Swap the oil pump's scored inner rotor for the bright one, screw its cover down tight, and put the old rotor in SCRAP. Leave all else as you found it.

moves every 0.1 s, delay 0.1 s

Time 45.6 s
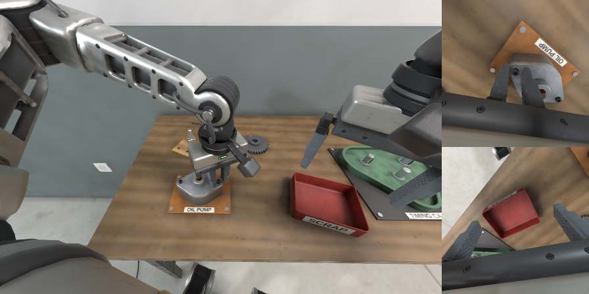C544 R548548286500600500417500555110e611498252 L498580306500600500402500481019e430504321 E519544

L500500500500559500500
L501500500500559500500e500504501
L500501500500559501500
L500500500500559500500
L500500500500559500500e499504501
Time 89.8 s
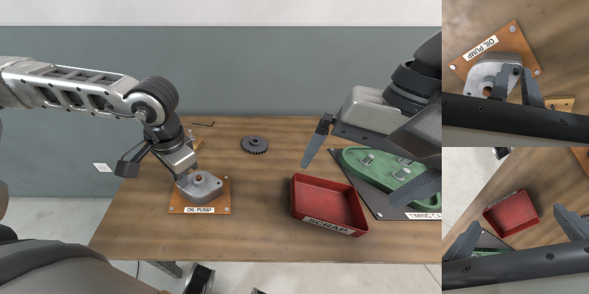C544 R548548286500600500417500555110e611498251 L474580307500600500446500584019e402519311 E519544

L500500500500510500500
L500500500500466500500
L500500500500445500500e502498500
L500500500500441500500
L500500499500441500500
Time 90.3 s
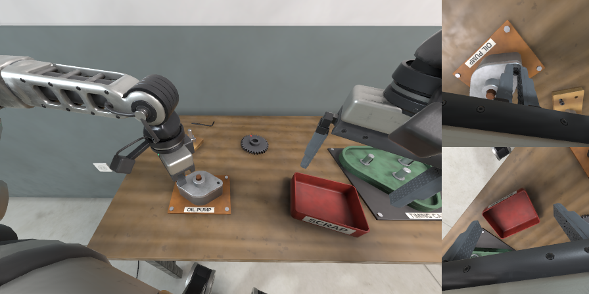C544 R548548286500600500417500555110e611498251 L474580307500600500425500566009e402518311 E519544

L500500499500442500500e501497500
L500500499500442500500
L501500499500441500500
L501500499499441500500e500497500
L501500499499441499500
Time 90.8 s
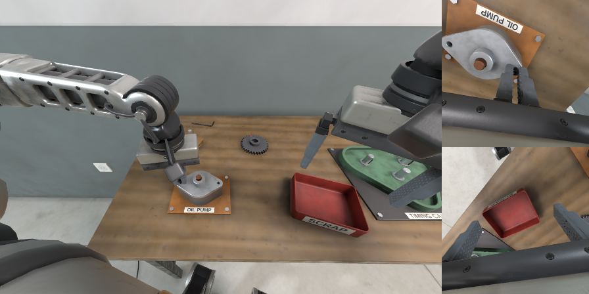C544 R548548286500600500417500555110e612498251 L474580307499600500407500462009e403517310 E519544

L501500499500441499500
L501500499500441499500
L501500499500441500500e502497501
L501500500500441500500
L502500500500441499500
